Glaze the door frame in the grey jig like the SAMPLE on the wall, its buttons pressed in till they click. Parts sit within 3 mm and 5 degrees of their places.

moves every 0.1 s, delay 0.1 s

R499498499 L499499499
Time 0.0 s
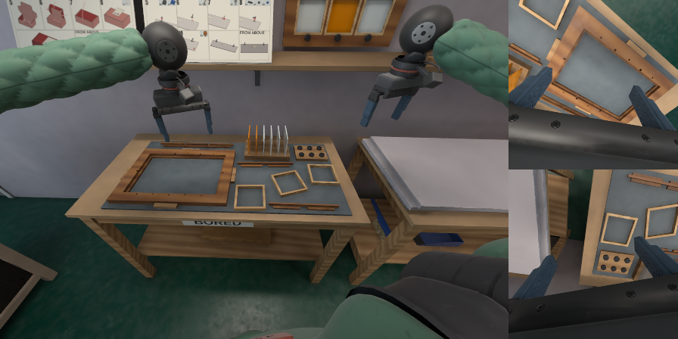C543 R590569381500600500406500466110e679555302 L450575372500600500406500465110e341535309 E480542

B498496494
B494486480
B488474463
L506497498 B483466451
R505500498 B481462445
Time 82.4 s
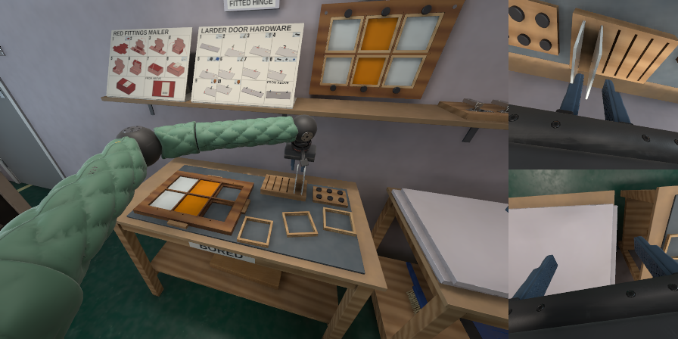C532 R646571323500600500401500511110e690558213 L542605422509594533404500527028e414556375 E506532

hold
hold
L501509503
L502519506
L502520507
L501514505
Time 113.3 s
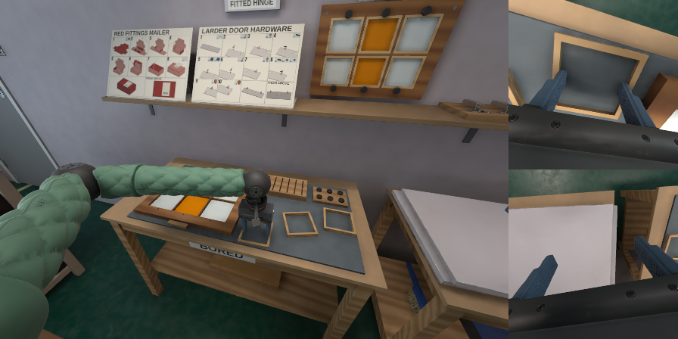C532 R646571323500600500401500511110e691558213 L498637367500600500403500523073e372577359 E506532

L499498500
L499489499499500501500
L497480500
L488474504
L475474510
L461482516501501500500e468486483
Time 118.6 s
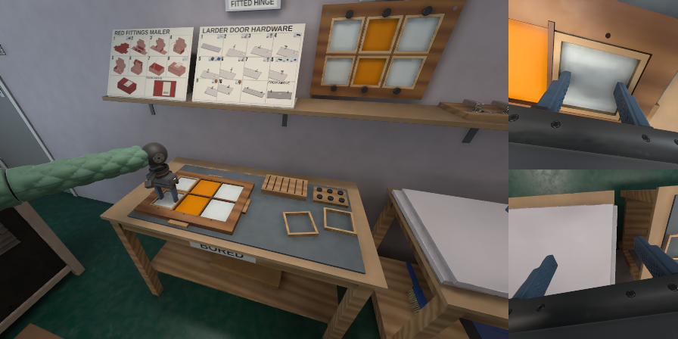C532 R647571323500600500401500511110e691559213 L405635408500600499404500527059e322566314 E506532

L500491499
L502481499
L513476496500499500500
L526478492500498500500
L540485490500497500500
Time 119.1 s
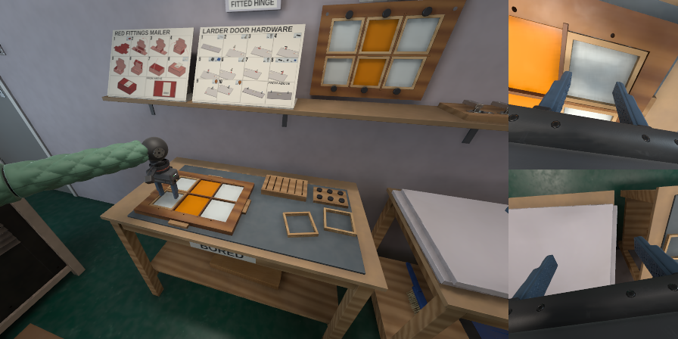C532 R647571323500600500401500511110e692558213 L409628407500600499403500526059e323564315 E506532

L549494488500497500500e518500526
L553499487500496500500
L553499487500496500500
L553499487500496500500
L553499487500496500500e527505531
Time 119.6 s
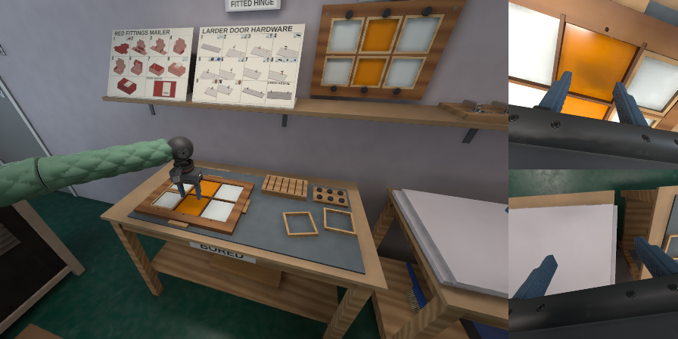C532 R647572323500600500401500511110e691558213 L435625401499600499402500519059e331564327 E506532

L553499486500497499500e529503531
L554499486500497499500e532503532
L553499487500496500500e534504532
L553499487500496500500
L552499486500496499500
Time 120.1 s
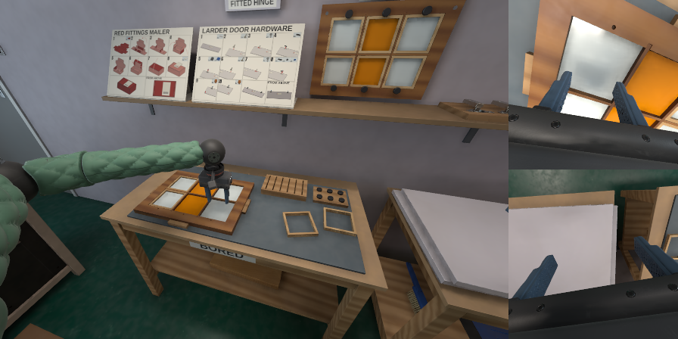C532 R646571323500600500401500511110e691558213 L464625394499600500401499512059e347565343 E506532

L553499486500496499500
L553499487500496500500e542505529
L553499487500496500500e544503528
L553499486501497500500e548503527
L552499487501497499500e547505524
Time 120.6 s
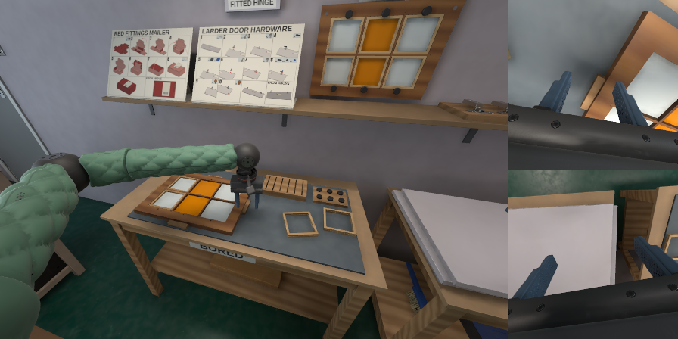C532 R646572323500600500401500511110e691558213 L493626387499600499400499505059e368568358 E506532

L552498487500496499500e548507522
L552499487500496499500e552505521
L553500486500496500500
L553500487500496500500
L546503488
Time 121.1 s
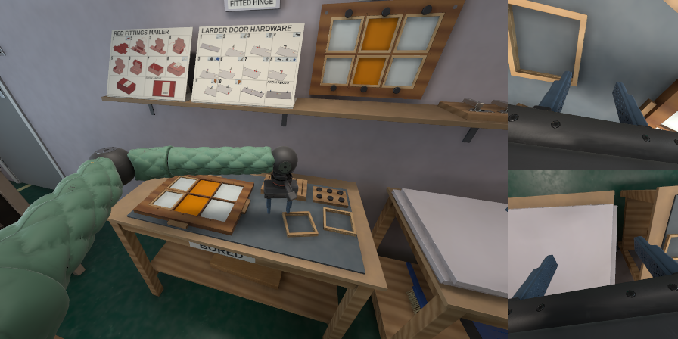C532 R646571323500600500401500511110e691558213 L521626380499600499400499498059e393569369 E506532

L539507490501499499500
L529508492
L519506494
L509502497e513501502
hold
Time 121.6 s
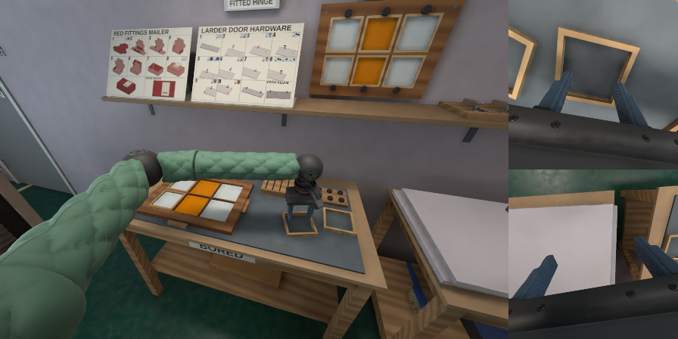C532 R646571323500600500401500511110e690558213 L538630376500600500400500496059e411573373 E506532

hold
L499499499
L500499499
L500505499
L499512499
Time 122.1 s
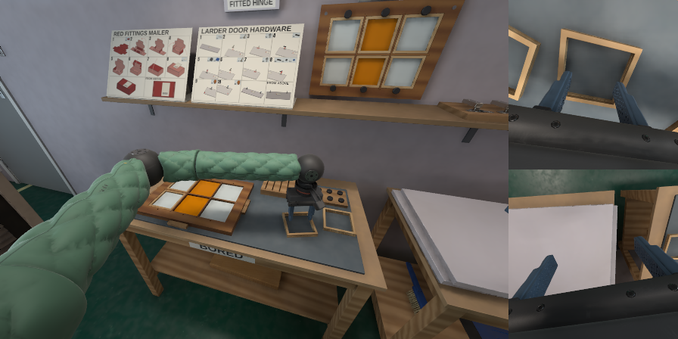C532 R646572323500600500401500511110e690558213 L538630376500600500400500496059e412573374 E506532

L498513498
L498510498
L499506498
hold
hold
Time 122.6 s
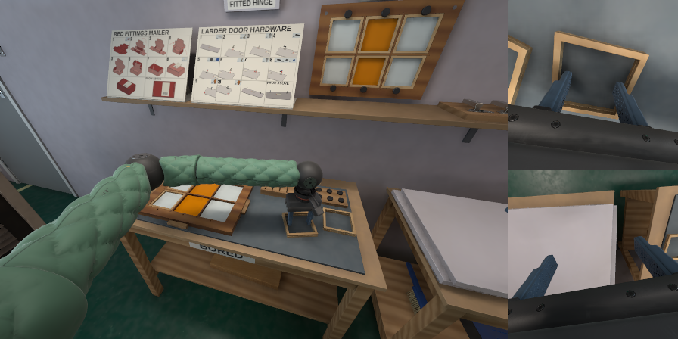C532 R646572323500600500401500511110e690558213 L538636375500600500400500496059e412576373 E506532

hold
hold
hold
L499498500
hold
hold
hold
L499499499500500500516
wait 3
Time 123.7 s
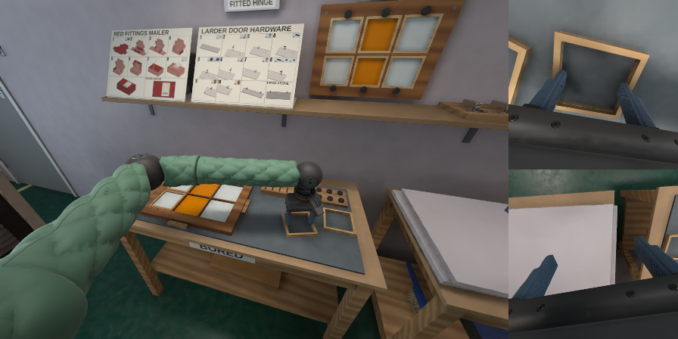C532 R646572323500600500401500511110e690558213 L538636376500600500400500496073e412576373 E506532

L499494500
L499485500
L493478502
L481478508500502500500
L468483516501503500500e474488496
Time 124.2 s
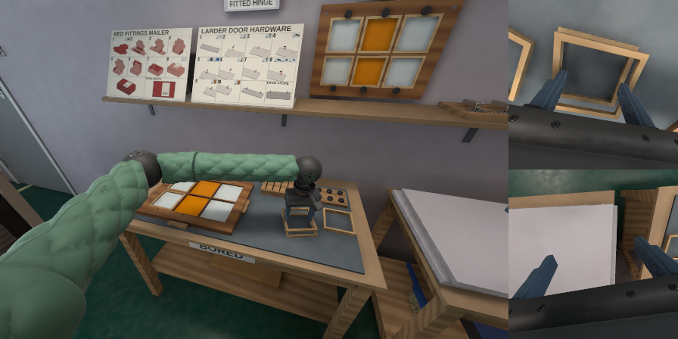C532 R646572323500600500401500511110e690558213 L536630377500600500400500497072e411574373 E506532

L457490522501504501500
L452496524500504501500
L451498525500504501500
L450498525501504501500e462497487
L450498525501505501500e462494486
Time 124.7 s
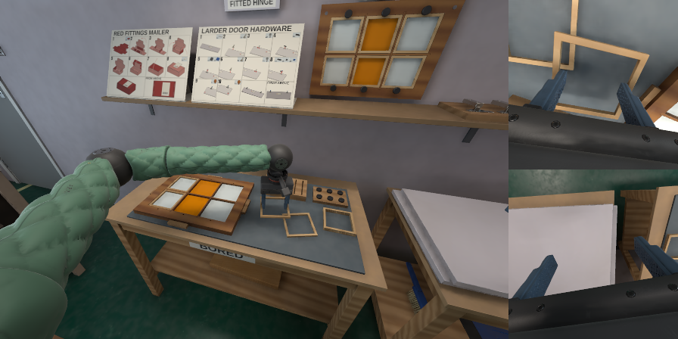C532 R646571323500600500401500511110e691558213 L513626389499600501400499504072e392570369 E506532

L451498525501504501500e466495486
L452498525501504500500e468498485
L450499526501504500500e468497484
L450498526501504501500
L452498525501505501500
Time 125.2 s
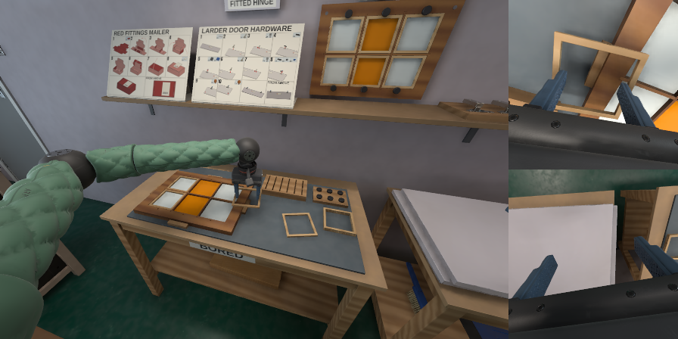C532 R646571323500600500401500511110e691558213 L487626403498600503401498512072e371566360 E506532

L452498524501505501500
L451499525501504501500
L451498525501504501500e478495485
L451498525501504501500
L451498525501504501500
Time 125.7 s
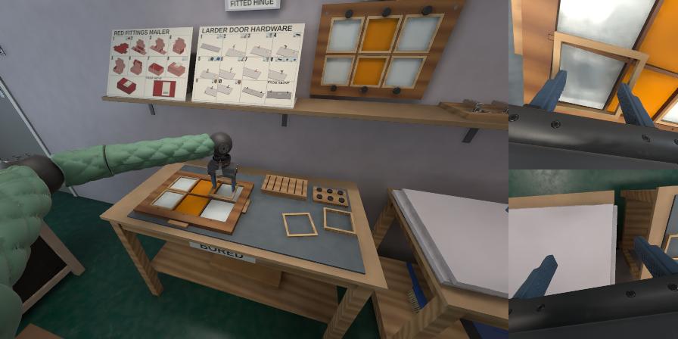C532 R646571323500600500401500511110e691559213 L461626417497600505402496520072e356565350 E506532

L453500524501504501500
L458501521501504501500
L469504516501503500500e493500494
L481509509
L492508503
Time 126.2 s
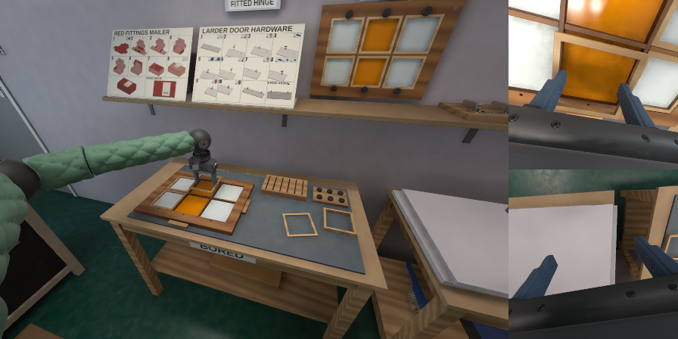C532 R646571323500600500401500511110e691559213 L441628428497600506404495527072e347564343 E506532

L497505500
hold
hold
hold
L499500499
L499502499
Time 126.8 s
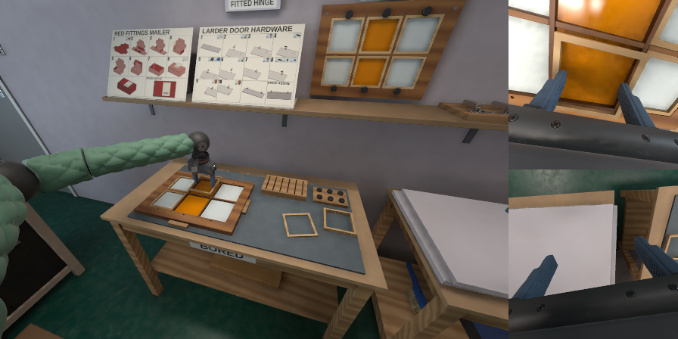C532 R646572323500600500401500511110e691559213 L440630429497600506404495527072e346565343 E506532

L500504499501501500500
L500504498
L500503496500500500500
L501502496499500499500
L501502497498500499500
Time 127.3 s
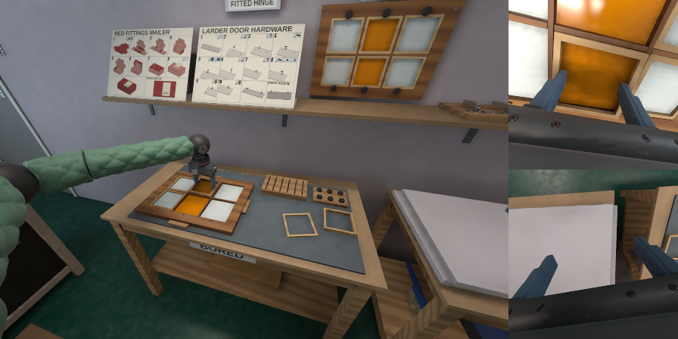C532 R646572323500600500401500511110e691559213 L440632428497600507404495527072e346566342 E506532

L500504498496500498500
L499505499496500498500
L499506500497500498500
L499503500498500499500
hold
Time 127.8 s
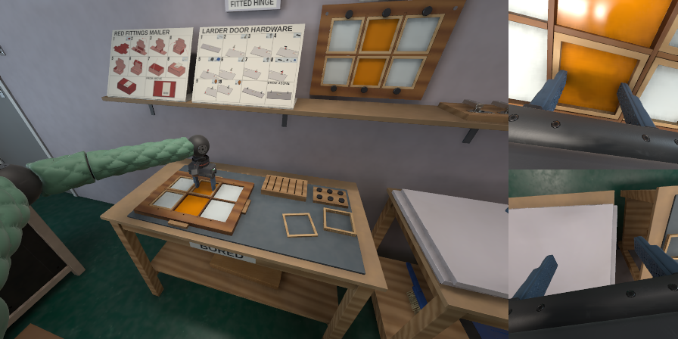C532 R646572323500600500401500511110e691559213 L440635428500600501404500527072e347568343 E506532

hold
L499500500500500500490
L499500500500500500490
L499500500500500500490
hold
L499495499
